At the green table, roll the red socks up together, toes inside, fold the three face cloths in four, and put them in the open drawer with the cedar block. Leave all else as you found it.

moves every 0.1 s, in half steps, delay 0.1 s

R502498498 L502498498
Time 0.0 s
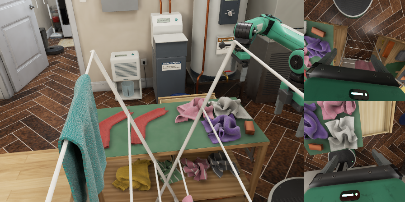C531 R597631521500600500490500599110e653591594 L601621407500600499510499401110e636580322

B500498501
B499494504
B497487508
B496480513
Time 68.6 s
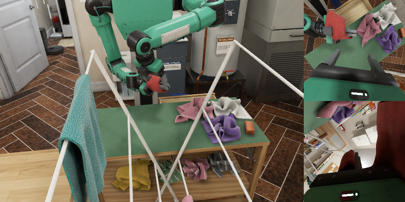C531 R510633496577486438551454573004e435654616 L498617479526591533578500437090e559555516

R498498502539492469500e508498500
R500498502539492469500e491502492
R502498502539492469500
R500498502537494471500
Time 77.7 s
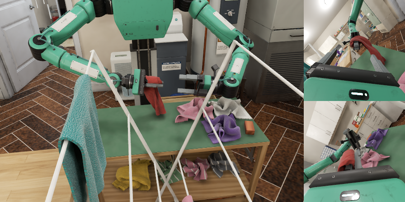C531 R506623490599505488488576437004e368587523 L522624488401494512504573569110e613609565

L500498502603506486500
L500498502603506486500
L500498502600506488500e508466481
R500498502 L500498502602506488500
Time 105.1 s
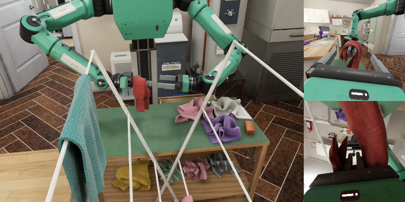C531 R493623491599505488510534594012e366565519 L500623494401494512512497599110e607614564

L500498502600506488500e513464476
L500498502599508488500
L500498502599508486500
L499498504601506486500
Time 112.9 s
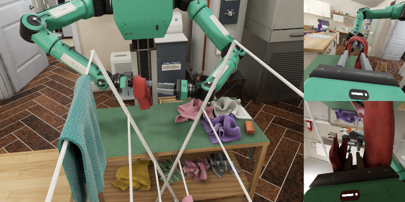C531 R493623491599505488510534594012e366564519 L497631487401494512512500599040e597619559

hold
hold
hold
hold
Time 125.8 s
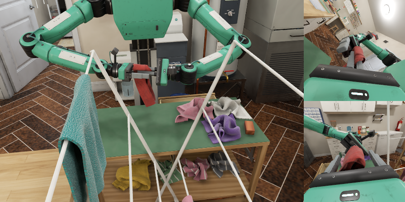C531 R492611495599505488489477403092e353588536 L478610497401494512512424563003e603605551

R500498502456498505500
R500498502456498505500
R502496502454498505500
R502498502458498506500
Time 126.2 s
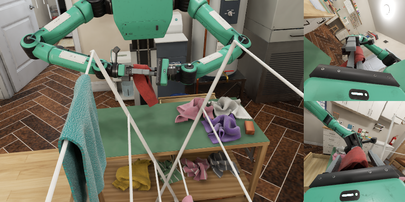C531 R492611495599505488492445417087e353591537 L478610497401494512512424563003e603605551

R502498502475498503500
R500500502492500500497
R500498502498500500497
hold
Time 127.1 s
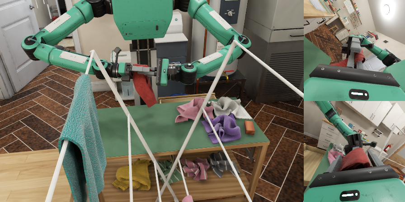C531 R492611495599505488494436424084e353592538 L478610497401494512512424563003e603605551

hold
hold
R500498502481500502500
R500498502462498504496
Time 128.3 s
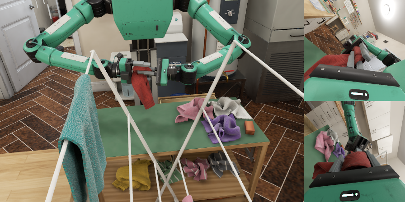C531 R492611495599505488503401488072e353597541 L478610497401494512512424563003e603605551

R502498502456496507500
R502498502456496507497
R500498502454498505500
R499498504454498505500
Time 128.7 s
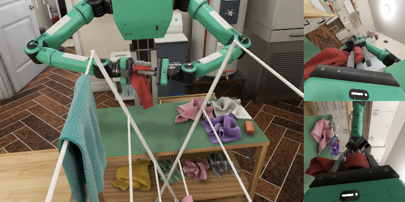C531 R492611495599505488508403522066e353599542 L478610497401494512512424563003e603605551

R502496502456498505500
R502498502458498506500
R502500502473498503500
hold
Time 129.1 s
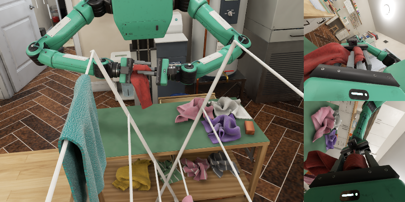C531 R492611495599505488511413549066e354602543 L478610497401494512512424563003e603605551

hold
hold
hold
hold
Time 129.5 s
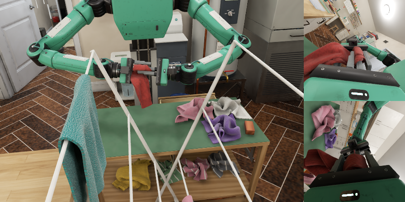C531 R492611495599505488510414549066e354602543 L478610497401494512512424563003e603605551

hold
hold
hold
hold
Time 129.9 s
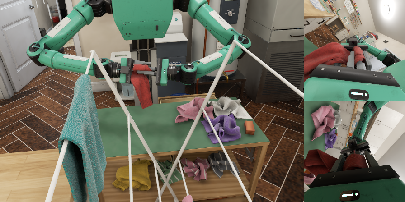C531 R492611495599505488510413549066e354602543 L478610497401494512512424563003e603605551

hold
hold
hold
R500498502494500501500 L500498502519502498500
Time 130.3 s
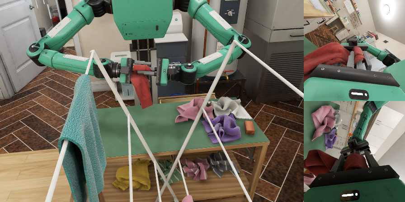C531 R492611495599505488510413549066e354602543 L478610497401494512512424563003e603605551

R500498502489500502500 L500498502538504496500
R500498502487500501500 L502498502546504493500
R502498502485498501500 L502498502546502493500
R502498502485498501500 L500498502546502493500
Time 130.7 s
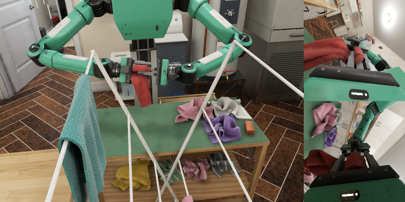C531 R492612495599505488511418557066e354603544 L478610497401494512510407536003e604601549

R502498502487500501500 L500500502544502495500e502478488
R500498502487500501500 L502498502546502495500
R500498502485500501500 L502498502546504495500
R502498502485500503500 L501498504544504493500
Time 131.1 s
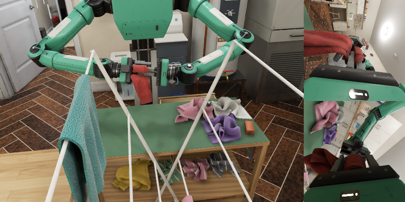C531 R492611495599505488512425565066e354604545 L478610497401494512506400502003e605597547

R502498502487498503500 L499498504544502493500
R500498502487498501500 L500498502546502495500
R500498502487500501500 L500498502544504495500
R502498502487500501500 L500498502544504495500
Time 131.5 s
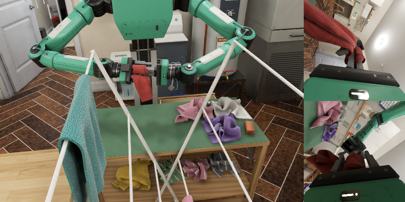C531 R492612495599505488513432572066e354605545 L478610497401494512501405469003e605593545

R500496502485500501500 L502498502546502493500
R500498502485500501500 L502500502546502493500
R502498502485498501500 L502498502544504495500e497478487
R502500502487498501500 L500498502544504495500
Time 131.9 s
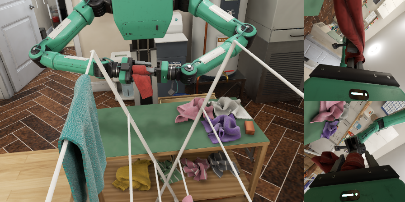C531 R492611495599505488513440579066e355606546 L478610497401494512497421438003e605588543

R500498502487500501500 L500498502546502493500
R502496502487500501500 L499498504546502495500
R501496504487500501500 L501498504544502495500
R502498502485498501500 L500498502546504495500
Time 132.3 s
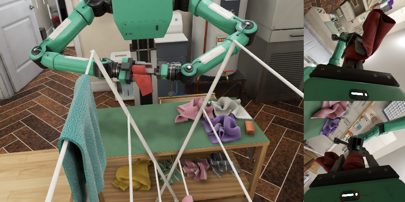C531 R492611495599505487513448584066e355607546 L478610497401494512493447416003e605585541

R500498502485498501500 L500498502546504493500
R500498502487500501500 L500500502544502493500e495474487
R502498502487500501500 L502498502542502494500
L501498504525502497500
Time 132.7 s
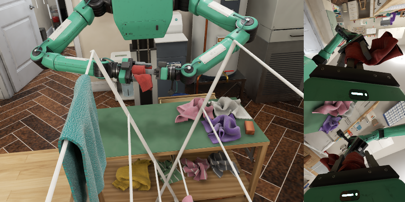C531 R492611495599505488513456589066e355608547 L478610497401495512489479403003e605579539

R502498502498500502500 L499500504508502500500
L500498502
hold
hold
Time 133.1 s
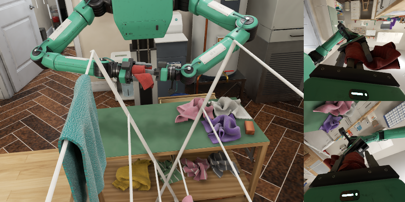C531 R492611495599505488513457589066e355608547 L478610497401494513489482402003e605579539

hold
hold
hold
hold
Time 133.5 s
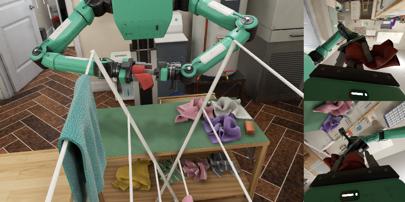C531 R492611495599505488513457589066e355608547 L478610497401494513489482402003e605579539

hold
hold
hold
hold
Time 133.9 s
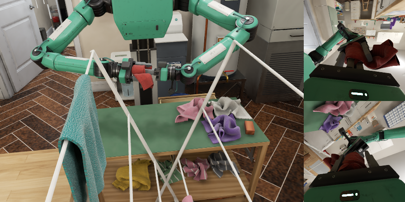C531 R492611495599505488513457589066e355608547 L478610497401494513489482402003e605579539

hold
hold
hold
R502498502485500501500 L500498502515500497500
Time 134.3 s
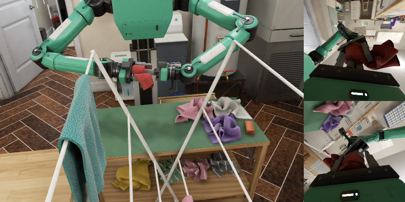C531 R492611495599505488513457589066e355608547 L478610497401494513489482402003e605579539

R504498503473498503500 L500498502529502496500
R504498503469498504500 L499498504535502497500
R504498503469498504497 L502500502535502497500
R504498503471498504500 L502500502534502495500
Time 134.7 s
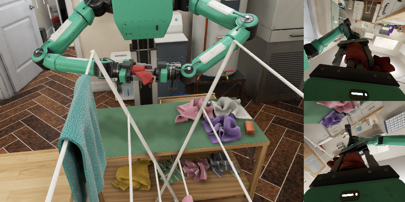C531 R492611495599505488513478597063e357611548 L478610497401494512487506401003e604577538

R505498503471498504500 L500498502534502495500
R505496503469498504500 L500498502536502495500
R504496501469498504500 L500500502535502497500
R504498501469498504500 L500500502533502497500
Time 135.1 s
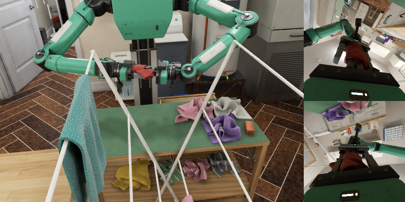C531 R493611495599505488512501599063e358613549 L478610497401494512487532406003e603574536

R504500503471498504500 L500498502534502495500
R504498503471498504500 L502498502534502495500e488480487
R505496503471498502497 L500498502531502496500
R504498503482500500496 L500498502519502498500
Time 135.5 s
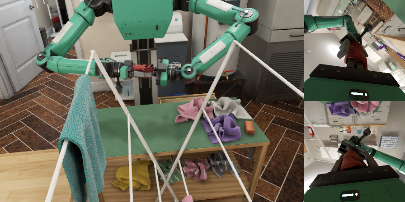C531 R494611495599505488511523597061e360616550 L478610497401495512487555417003e602570535

hold
hold
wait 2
R501498504500498500503
hold
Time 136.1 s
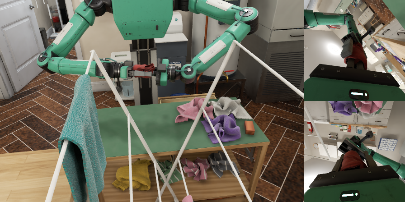C531 R494612495599505487511526596061e360616550 L478610497401495512487557419003e602569535

R501498504
hold
hold
R502498502487500501500 L500498502502500500500
R502498502477500503497
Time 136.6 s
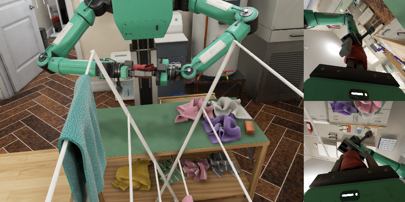C531 R494612495599505488510529595063e360617550 L478610497401495512487557419003e602569534

R501496504473498505500
R501496504471498504497
R501498504471498504500
R503498505471498504500
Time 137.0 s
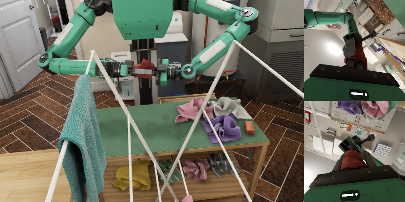C531 R494612495599505488508549587058e361618552 L478610497401494512487557419003e602570535

R503498505471498504500
R501498504473498503500
R501498506484498501500
R501498506494500501500
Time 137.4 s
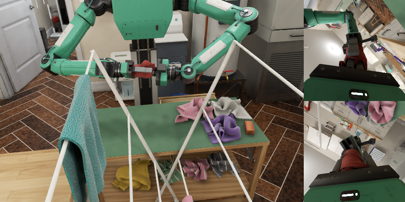C531 R494611495599505488506564577058e362621553 L478610497401494512487557419004e602570535

hold
hold
L500498500500500500510
L500498500500500500506
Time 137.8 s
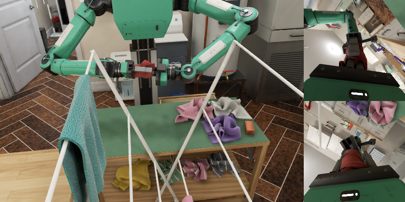C531 R494611495599505487507564577058e362620553 L478610497401494512487557419006e602570535

R501498504
hold
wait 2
R501500504500500500497
R501500504500500500496
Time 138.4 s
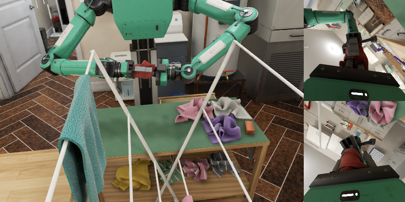C531 R494611495599505488506564576058e362620553 L478610497401494512487557419008e602570535

hold
R501500504500500500497
hold
hold
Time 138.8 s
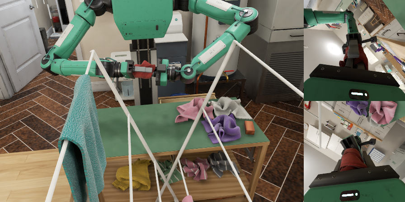C531 R494611495599505487507564576052e362621553 L478610497401494512487558419008e602570535

R502498502
R500496500
R500496500500500500497
R502498502500500500496
hold
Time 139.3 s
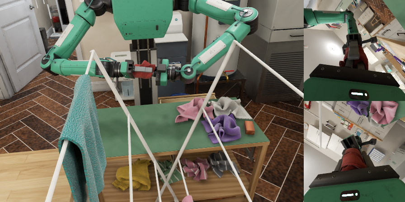C531 R494611494599505487507565576048e362620552 L478610497401494512487558419008e602570534

R501500504502500500497
hold
R501500504
hold
L504498499
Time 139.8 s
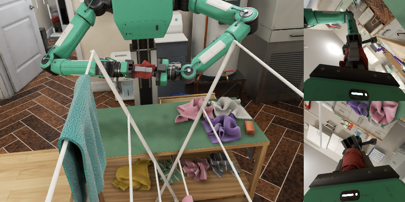C531 R494611494599505487507564576046e362620552 L478610497401494512487558419008e602570535

L510498500
L515498499
R499500504500500500497 L517498497
R497500504500500500496 L517498497
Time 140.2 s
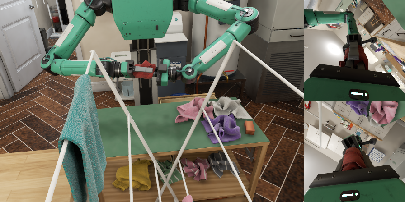C531 R494611494599505488506564576046e363620552 L479611497401494512487558419008e603569535

L517498497
L515496497
hold
hold
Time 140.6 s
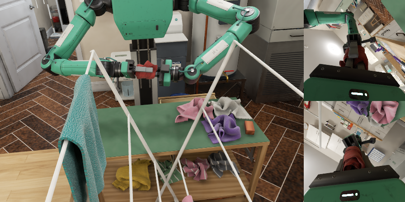C531 R494611494599505488506564576043e363620552 L482611497401494512487558419008e604569536

hold
hold
R497502504502500500515
hold
hold
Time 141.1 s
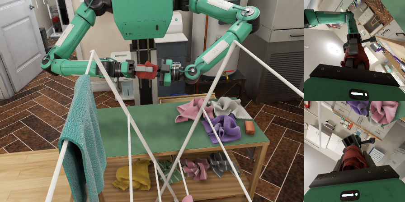C531 R494611494599505488506564577058e363620552 L482610497401494512487558419009e605569536

hold
R500498502
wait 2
R510498502506500499500e505494487 L500500502498500500504
R518500502515500499500 L500500502498500500508
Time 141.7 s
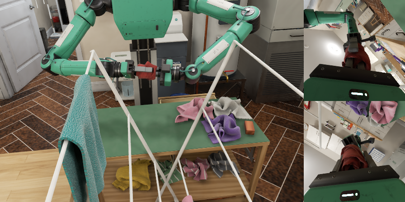C531 R495611494599505488506562578058e363620551 L482611497401495512487557419012e605569536

R523500499517502497500 L502498502
R522500501517502497500
R514500503
R504498503504500501500
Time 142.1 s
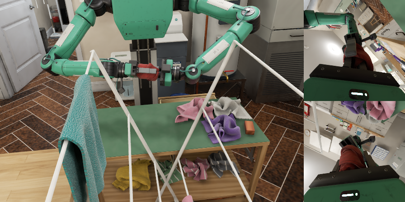C531 R499611494599505488508553584058e365619548 L482611497401495512487557419016e605569536

hold
hold
hold
R502498502
L500498502500500500497
